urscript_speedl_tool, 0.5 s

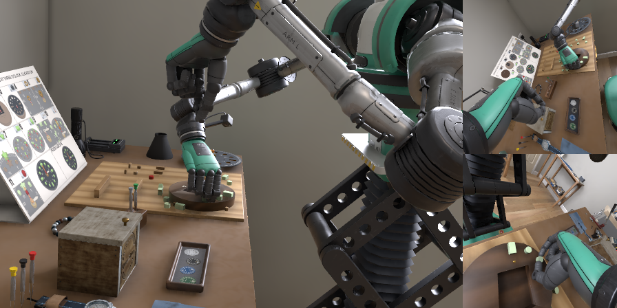R -22 397 1059, -1 100 -1, 49 0 -87, 4, tips 18 32 107, 18 58 108, 7 43 74, -10 40 66, -22 40 59. L -36 144 777, 0 100 0, 59 0 -81, 0, tips 14 -41 123, 18 -52 126, 6 -44 68, -10 -42 60, -21 -40 54. Base. Camera 1206, 2 26 97, 100 -10 0

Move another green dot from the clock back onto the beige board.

speedl(in_tool([-0.050, -0.027, -0.034, 0.00, 0.00, 0.00]), a=5) # right
rq_move(255) # right
set_thumb([0.002, 0.020, -0.007]) # right
set_index([0.004, -0.019, -0.008]) # right
set_middle([0.002, -0.001, -0.010]) # right
set_ring([0.000, 0.000, -0.011]) # right
set_little([0.002, 0.002, -0.007]) # right
speedl(in_tool([0.000, 0.000, 0.000, 0.00, 0.00, 0.00]), a=5) # left
rq_move(255) # left
set_thumb([0.000, 0.000, 0.000]) # left
set_index([0.000, 0.000, 0.000]) # left
set_middle([0.000, 0.000, 0.000]) # left
set_ring([0.000, 0.000, 0.000]) # left
set_little([0.000, 0.000, 0.000]) # left
set_base([0.000, 0.000, 0.000])
